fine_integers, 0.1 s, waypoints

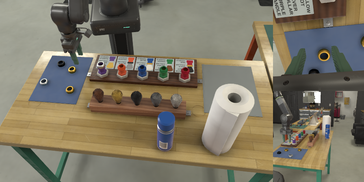R 393 -171 855, 0 0 -100, 98 -22 -1, 50. Camera 1212 88 1566, -64 -1 -77, 6 100 -6
39320,-17128,85483,-24475,-19591,4,5014

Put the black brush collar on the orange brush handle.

36578,-22874,83726,-22201,-22159,92,5014
